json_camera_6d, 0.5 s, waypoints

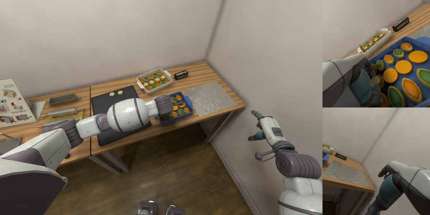R 480 94 657, 9 6 99, 14 -99 4, 86, tips 21 -14 152, 22 130 153, 9 54 93. L -11 27 841, 0 60 80, 37 75 -55, 17, tips 24 -32 134, 25 -83 136, 9 -54 85. Base. Head 9 53. Camera 1518, 0 -60 -80
{"right": {"position": [0.480, 0.094, 0.657], "rotation": [-0.985, -0.139, 0.101, 0.144, -0.989, 0.043], "gripper": 0.086, "thumb": [0.021, -0.014, 0.152], "index": [0.022, 0.130, 0.153], "middle": [0.009, 0.054, 0.093]}, "left": {"position": [-0.011, 0.027, 0.841], "rotation": [0.929, -0.297, 0.222, 0.370, 0.745, -0.554], "gripper": 0.017, "thumb": [0.024, -0.032, 0.134], "index": [0.025, -0.083, 0.136], "middle": [0.009, -0.054, 0.085]}, "base": [0.000, 0.000, 0.000], "head": [0.156, 0.931]}

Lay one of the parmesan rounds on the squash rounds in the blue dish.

{"right": {"position": [0.480, 0.094, 0.657], "rotation": [-0.985, -0.139, 0.101, 0.144, -0.989, 0.043], "gripper": 0.086, "thumb": [0.021, -0.014, 0.152], "index": [0.022, 0.130, 0.153], "middle": [0.009, 0.054, 0.093]}, "left": {"position": [-0.011, 0.027, 0.841], "rotation": [0.929, -0.297, 0.222, 0.370, 0.745, -0.555], "gripper": 0.023, "thumb": [0.024, -0.027, 0.134], "index": [0.024, -0.088, 0.135], "middle": [0.009, -0.054, 0.084]}, "base": [0.000, 0.000, 0.000], "head": [0.155, 0.931]}
